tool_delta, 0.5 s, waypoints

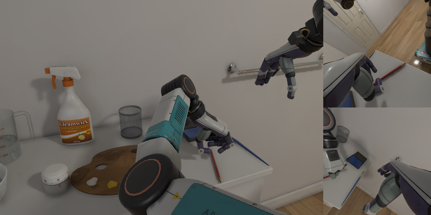R 310 212 622, 0 100 0, -36 0 93, 93, tips 15 -10 122, 21 103 119, 4 105 123, -13 105 119, -28 101 98. L 149 402 579, 0 100 0, -100 0 -2, 5, tips 17 -30 104, 18 -64 105, 7 -36 87, -8 -31 78, -19 -32 71. Camera 435, 0 40 92, 100 1 0

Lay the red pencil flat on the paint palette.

R500500500 L497496507500500504501t500500500i500500500m500500500r500499500l501500500
